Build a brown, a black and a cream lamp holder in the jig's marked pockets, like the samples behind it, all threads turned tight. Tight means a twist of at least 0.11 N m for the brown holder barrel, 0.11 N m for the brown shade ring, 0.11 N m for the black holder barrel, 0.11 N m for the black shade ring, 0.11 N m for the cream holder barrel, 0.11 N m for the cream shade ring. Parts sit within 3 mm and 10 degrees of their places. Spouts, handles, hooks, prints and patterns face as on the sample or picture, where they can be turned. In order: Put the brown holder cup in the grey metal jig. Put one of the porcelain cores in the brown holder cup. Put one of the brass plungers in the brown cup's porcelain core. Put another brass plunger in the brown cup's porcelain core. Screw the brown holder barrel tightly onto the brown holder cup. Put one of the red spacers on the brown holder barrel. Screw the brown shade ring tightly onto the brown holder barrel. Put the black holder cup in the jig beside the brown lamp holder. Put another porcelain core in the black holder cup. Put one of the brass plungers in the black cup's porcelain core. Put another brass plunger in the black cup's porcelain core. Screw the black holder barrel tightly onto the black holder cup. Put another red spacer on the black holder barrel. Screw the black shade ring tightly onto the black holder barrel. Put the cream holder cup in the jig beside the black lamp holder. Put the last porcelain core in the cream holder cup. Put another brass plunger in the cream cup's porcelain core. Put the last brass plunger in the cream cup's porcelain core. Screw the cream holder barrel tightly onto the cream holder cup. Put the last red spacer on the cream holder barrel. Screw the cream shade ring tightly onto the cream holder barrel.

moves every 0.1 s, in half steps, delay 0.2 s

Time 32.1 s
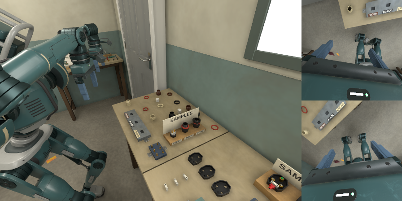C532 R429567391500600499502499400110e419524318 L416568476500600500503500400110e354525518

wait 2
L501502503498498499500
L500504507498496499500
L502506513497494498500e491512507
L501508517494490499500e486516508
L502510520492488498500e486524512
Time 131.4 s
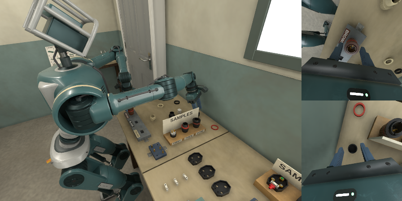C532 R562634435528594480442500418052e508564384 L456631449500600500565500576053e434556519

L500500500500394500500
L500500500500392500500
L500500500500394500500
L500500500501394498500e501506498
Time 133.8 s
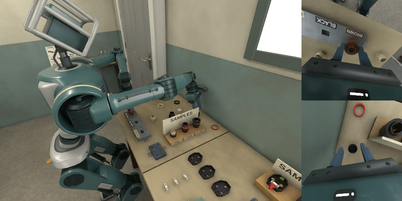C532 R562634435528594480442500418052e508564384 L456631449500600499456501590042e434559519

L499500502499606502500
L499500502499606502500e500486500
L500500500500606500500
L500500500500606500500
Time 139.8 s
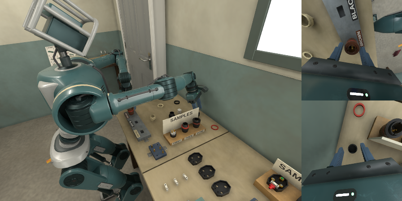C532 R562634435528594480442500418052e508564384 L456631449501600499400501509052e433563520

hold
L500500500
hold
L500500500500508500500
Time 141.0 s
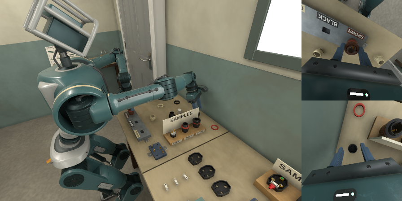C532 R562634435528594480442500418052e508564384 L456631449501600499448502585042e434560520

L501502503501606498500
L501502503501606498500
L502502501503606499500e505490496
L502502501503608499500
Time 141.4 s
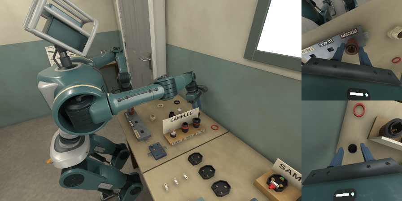C532 R562634435528594480442500418052e508564384 L456631449501600498526501597042e434558519

L502500501500606500500e502488497
L502500501500606500500
L500500500501606498500
L500500500501606498500e502490497
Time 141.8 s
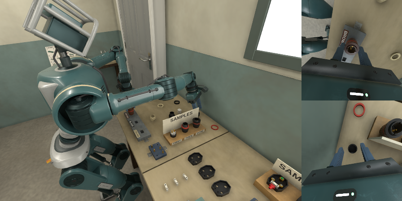C532 R562634435528594480442500418052e508564384 L456632449500600498588501548042e434556519

L502500501501606498500
L502500501500606500500
L500500500500608500500e501490498
L500500500498608499500
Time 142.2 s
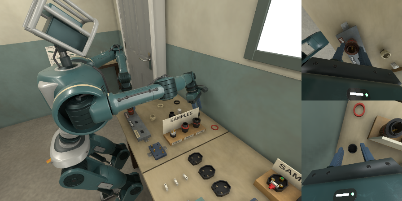C532 R562634435528594480442500418052e508564384 L456632449501600499595499469042e435554518

L500500500500606500500
L500500500500606500500e504490493
L500500500500608500500
L500500500500606500500
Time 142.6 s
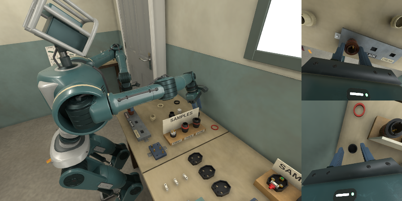C532 R562634435528594480442500418052e508564384 L456632449500600498543498410042e435553518

L500500500500606500500e502492497
L500500500500606500500
L500500500501606498500
L499500502501600498500e503492495
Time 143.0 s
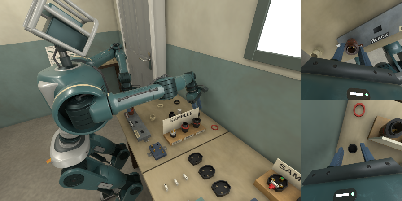C532 R562634435528594480442500418052e508564384 L456632449500600498463499407042e435551517

L499500502500562500500
L500500500500522500500
hold
hold
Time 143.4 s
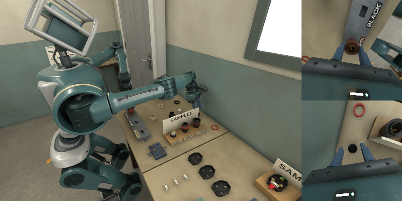C532 R562634435528594480442500418052e508564384 L456632449500600499414500449042e435550517

L500500500500498500510
hold
L500500500500500500500
hold
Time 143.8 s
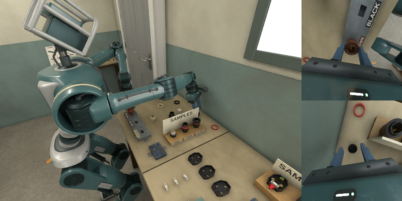C532 R562634435528594480442500418052e508564384 L456632449501600499413500450044e435550517

L500500500500492500500
L500500500500456500500
L500500500500416500500
L500500500500396500500e500504500
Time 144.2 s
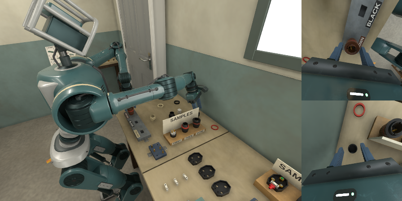C532 R562634435528594480442500418052e508564384 L456632449501600499414500448052e435550517

L500500500500394500500
L500500500500394500500
L500500500500394500500
L500500500500392500500e499504502
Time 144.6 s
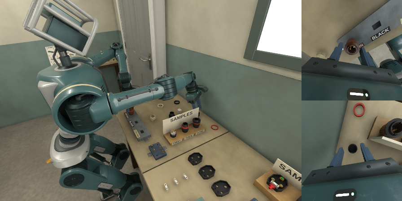C532 R562634435528594480442500418052e508564384 L456632449501600499469499405052e435551517

L500500500500392500500
L500500500498394499500
L500500500498394499500
L500500500499394502500e499504502
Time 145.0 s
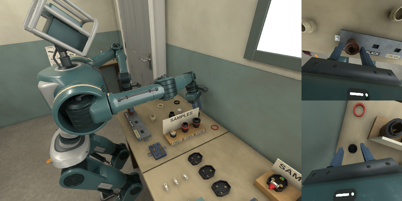C532 R562634435528594480442500418052e508564384 L456632449500600499548499412052e435553518

L501500498500394500500
L501500498500394500500
L498500499500394500500
L499500502500394500500e498504503
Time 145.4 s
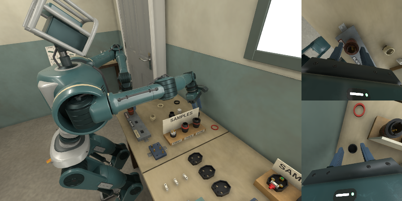C532 R562634435528594480442500418052e508564384 L456632449501600499597499475052e435554518

L500500500500394500500
L500502500500394500500
L500502500500394500500
L500500500500394500500e498504503
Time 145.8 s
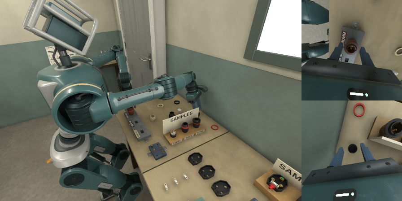C532 R562634435528594480442500418052e508564384 L456632449501600499585500553052e434556519

L500500500500394500500
L500500500500394500500
L500500500500394500500
L500500500500394500500e499504502
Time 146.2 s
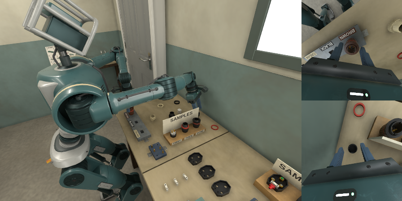C532 R562634435528594480442500418052e508564384 L456632449501600499520501598052e434558519

L500500500500394500500
L500500500500396500500
L500500500500394500500
L500500500500392500500
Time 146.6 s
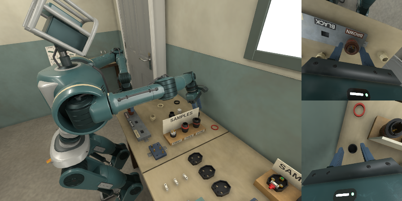C532 R562634435528594480442500418052e508564384 L456632449501600499442501582052e434560519

L500500500500400500500e499504502
L501500498500440500500
L501500498500480500500
L500500500
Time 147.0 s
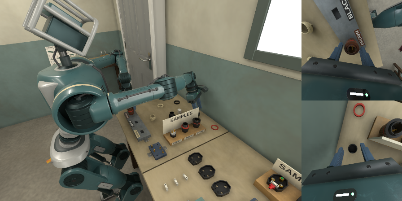C532 R562634435528594480442500418052e508564384 L456632449500600499401501517052e433563520

L500498500500500500486
hold
L500500500
hold
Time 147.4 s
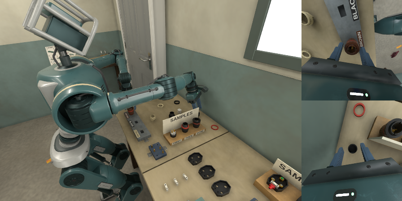C532 R562634435528594480442500418052e508564384 L456632449500600499400500507049e434563520

L500500500500506500500
L500502500500542500500
L500502500500580500500
L500502500500594500500
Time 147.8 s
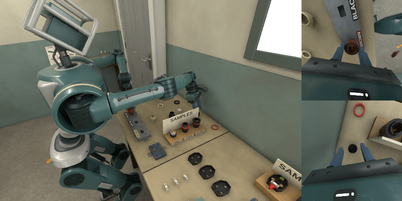C532 R562634435528594480442500418052e508564384 L456632449500600499400501509043e434563520

L500502500500598500500e501490498
L500502500500598500500
L502502501500600500500e501490498
L502502501501598498500
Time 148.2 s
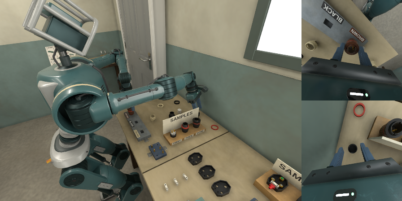C532 R562634435528594480442500418052e508564384 L456632449500600499427501569043e434561520

L500502500501598498500e503486499
L500502500500598500500
L500502500500600500500
L500502500500598500500
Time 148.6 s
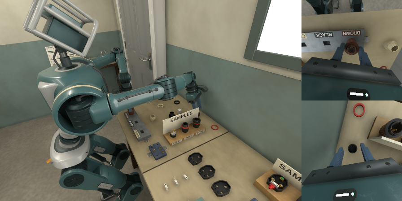C532 R562634435528594480442500418052e508564384 L456632449501600499494501600043e434559519

L500502500500598500500e503490495
L502502501500598500500
L502502501501598498500
L502502501501598498500e502490497
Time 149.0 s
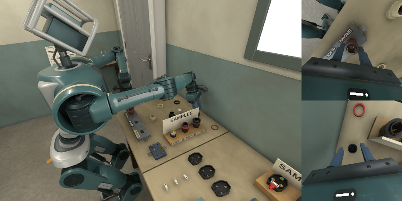C532 R562634435528594480442500418052e508564384 L456632449501600499564501577043e434557519

L502502501501600498500
L502502501500598500500
L500502500500598500500e503490499
L500502500501598498500
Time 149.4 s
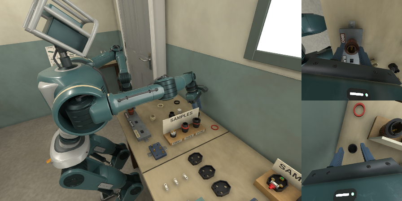C532 R562634435528594480442500418052e508564384 L456632449500600499599500512043e434555518

L500502500501600498500
L500502500500600500500
L500502500500594500500e501490498
L500502500500580500500
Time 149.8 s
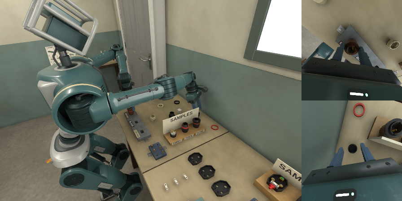C532 R562634435528594480442500418052e508564384 L456632449501600499581499441043e435554518

L500502500500564500500
L500502500500556500500
L500502500500556500500
L500502500500556500500
